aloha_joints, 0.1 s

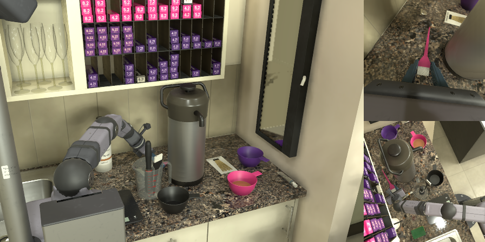R joints 28 81 41 -46 41 -98, 598 -434 17, 12 -60 -79, -98 -19 0, 41. Torso joints 919. Camera -850 63 909, 84 -36 -40, -38 -92 2
[0.490, 1.420, 0.715, -0.805, 0.722, -1.712, 0.32, 0.919]

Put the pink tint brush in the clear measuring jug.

[0.493, 1.423, 0.716, -0.801, 0.716, -1.714, 0.24, 0.919]
